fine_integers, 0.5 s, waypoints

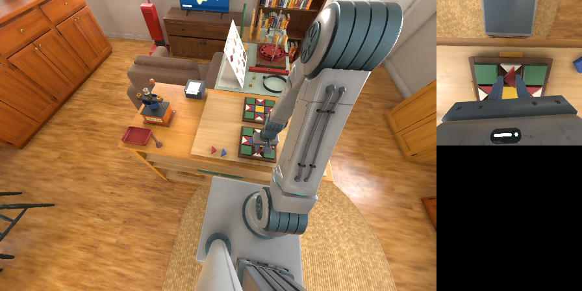R 378 12 74, -1 0 -100, -12 99 0, 26. Base. Camera -12 162 757, 47 9 -88, 19 -98 0
37842,1220,7386,1898,-31293,11,2561,0,0,0

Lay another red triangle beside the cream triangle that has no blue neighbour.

37935,2866,6786,347,-31347,14,1968,49,0,-3
